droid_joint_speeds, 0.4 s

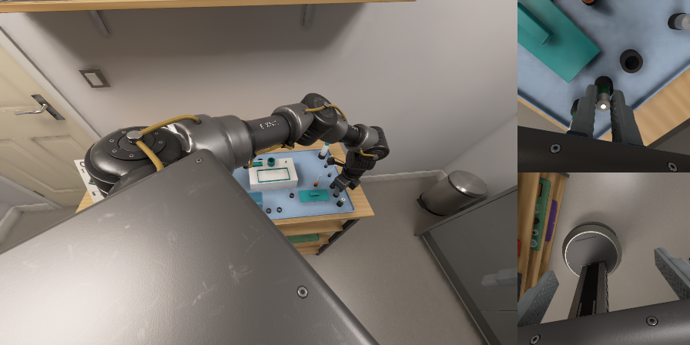R joints 125 33 -106 130 -74 25 -173, 408 -206 393, 0 0 -100, 0 -100 0, 110. L joints 76 7 -112 48 -64 5 42, 615 163 44, 0 0 -100, 100 -5 0, 17. Torso joints 897. Base. Head 52 54. Camera 96 57 733, 37 46 -81, 78 -62 0

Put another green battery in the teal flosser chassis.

[0.00, 0.00, 0.00, 0.00, 0.00, 0.00, 0.00, 0.00, 0.00, 0.01, 0.00, 0.02, 0.00, -0.01, 0.01, 0.97, 0.000, 0.000, 0.000, 0.000, 0.00, 0.00]
